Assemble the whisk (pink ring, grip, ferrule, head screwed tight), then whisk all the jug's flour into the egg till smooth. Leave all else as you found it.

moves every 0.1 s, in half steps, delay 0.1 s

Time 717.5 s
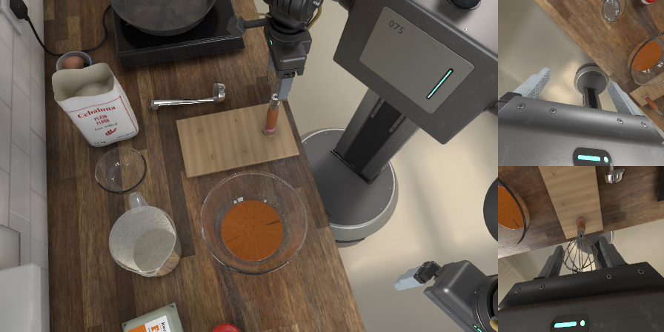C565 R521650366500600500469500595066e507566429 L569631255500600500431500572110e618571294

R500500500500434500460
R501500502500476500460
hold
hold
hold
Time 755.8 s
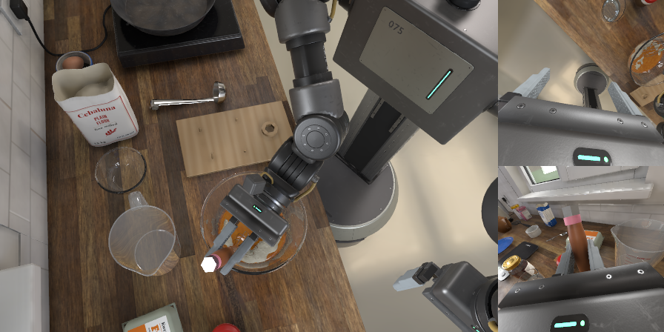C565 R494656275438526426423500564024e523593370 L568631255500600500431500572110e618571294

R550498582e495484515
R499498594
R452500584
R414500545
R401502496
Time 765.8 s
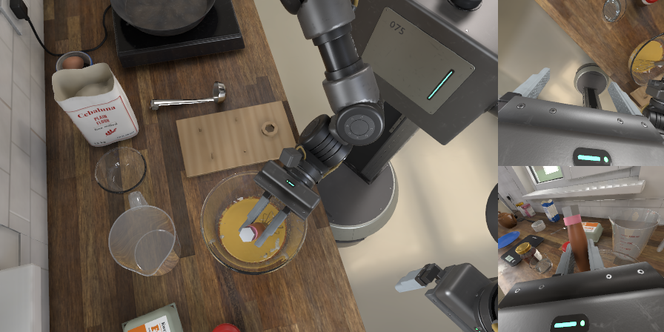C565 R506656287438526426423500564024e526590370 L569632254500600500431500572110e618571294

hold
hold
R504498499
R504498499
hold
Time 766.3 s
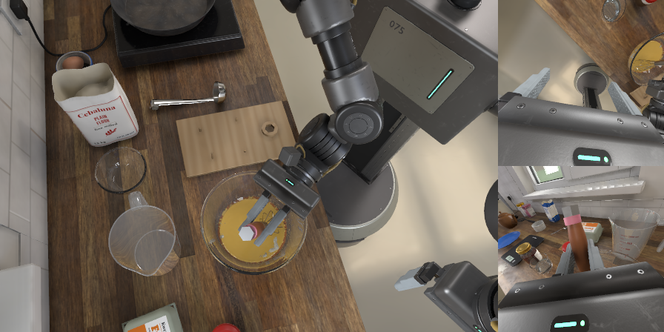C565 R506655287438526425423500564024e526589371 L569631255500600500431500572110e618571294

hold
hold
hold
R467500525
R435500543
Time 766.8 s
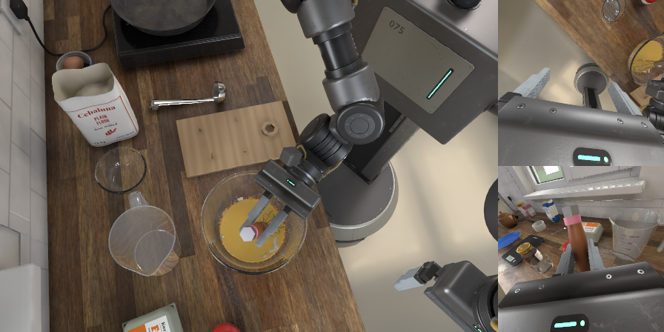C565 R506655287438526425423500564024e526589370 L569631255500600500431500572110e618571294

R425502515
R438504472
R484502451
R531500457
R552496496
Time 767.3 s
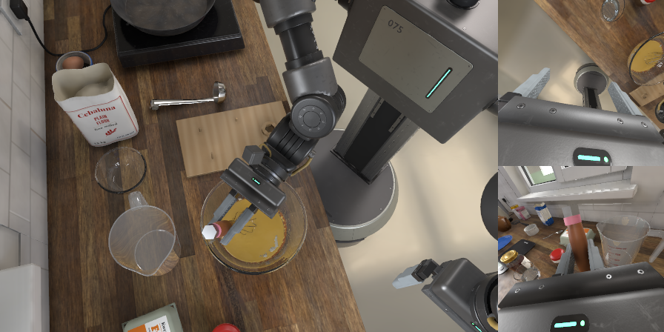C565 R492656288438526426423500564024e515591376 L568631255500600500431500572110e618571294

R537494542
R488492560
R441496548
R423500499
R435502452e487506505
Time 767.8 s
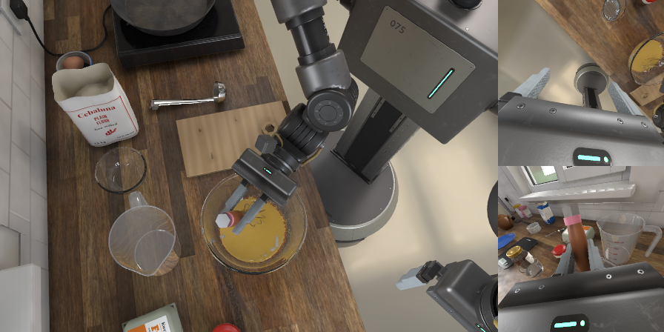C565 R494655293438525425423500564024e514589378 L569631255500600500431500572110e618571294

R484500427e535506468
R536498429e553512453
R564500470
R558500519
R517500545
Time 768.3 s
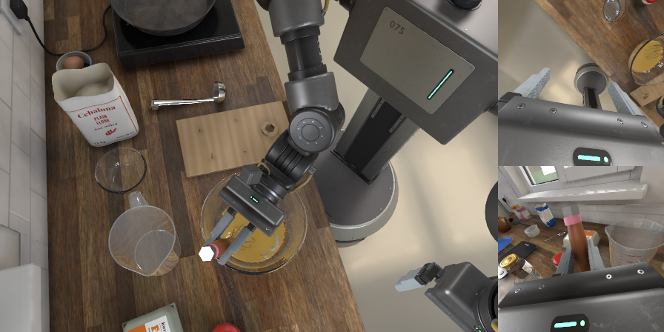C565 R493656280438526426423500564024e519592372 L569631254500600500431500572110e618571294

R474500544
R450498504
R452496458e489510498
R496496433e523518470
R547494436e548518457
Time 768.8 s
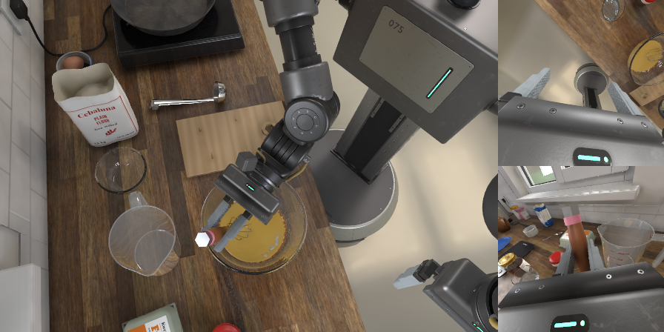C565 R489656285438525426423500564024e517590375 L568631255500600500431500572110e619571294

R579496477
R578498526e530494489
R538502563e488494513
R489504568e461492527
R453504534e455496527
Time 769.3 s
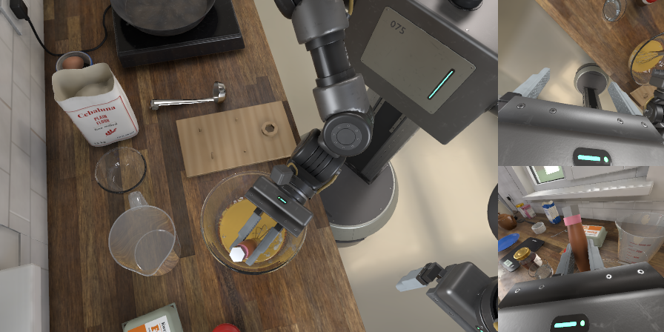C565 R502655281438525425423500564024e524591370 L569631255500600500431500572110e618571294

R448502492
R483502459
R528498454
R560494489
R564492536
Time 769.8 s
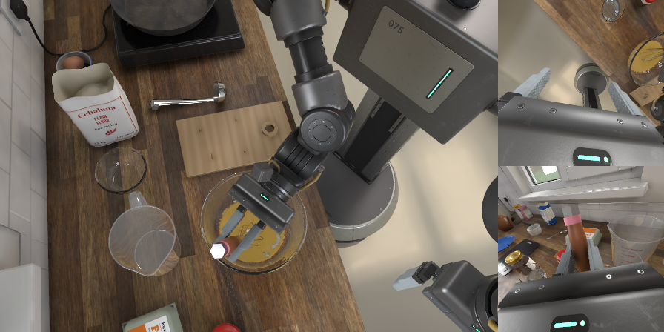C565 R496656279438526425423500564024e519593371 L568631255500600500431500572110e619571294

R533492567
R490496576
R439500559
R407500530
R406502482e434512540
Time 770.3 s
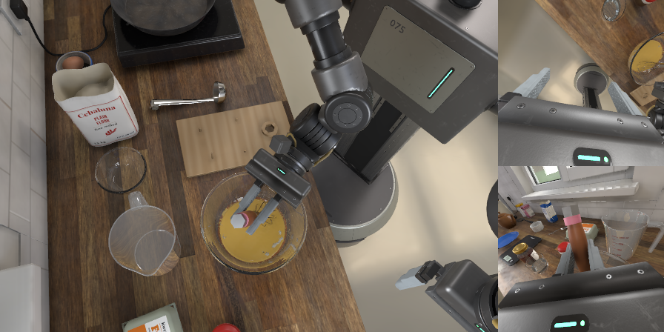C565 R500655293438525425423500564024e519588375 L569631255500600500431500572110e619571294

R426502438e497506499
R479498410e549508459
R534492406e568516441
R580496438e568516447
R599500485e545512466
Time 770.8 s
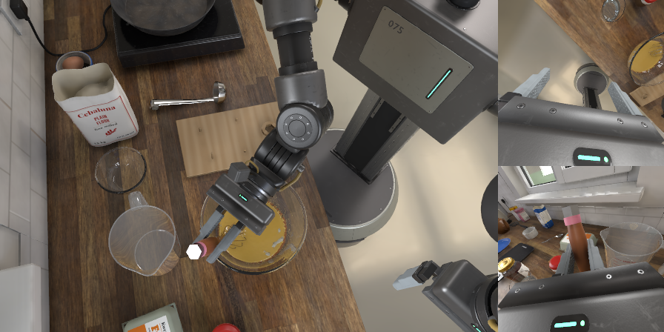C565 R486655280438525426423500564024e519591373 L568631255500600500431500572110e618571294

R586498541e526494490
R553498580
R503498595
R457498584
R415500547
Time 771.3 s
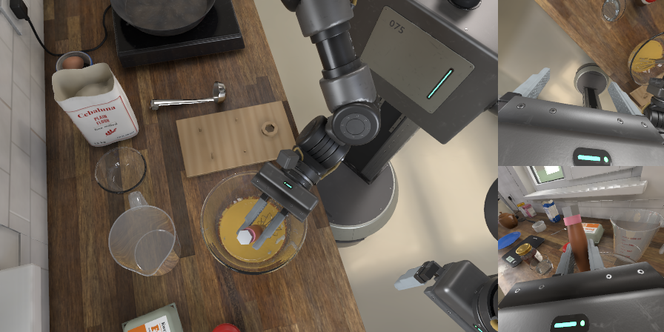C565 R504655288439525425423500563024e525588372 L569631255500600500431500572110e618571294

R399502499
R418502447e461520510
R461502412e532512467
R523496406e572512441
R573494426e571518444
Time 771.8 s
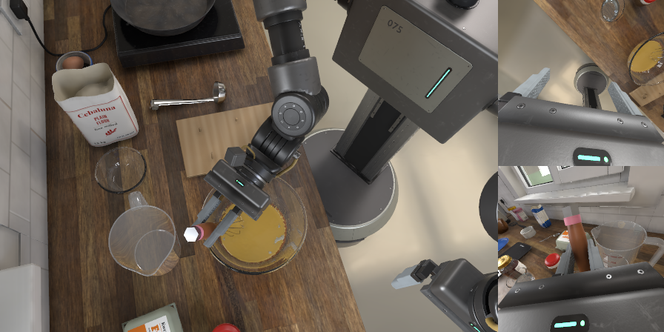C565 R484656284438526426423500564024e515590376 L568631255500600500431500572110e619571294

R595496475e544514464
R594498525e534498483
R559498572e503486509
R518500596e472484528
R466498587e442486545
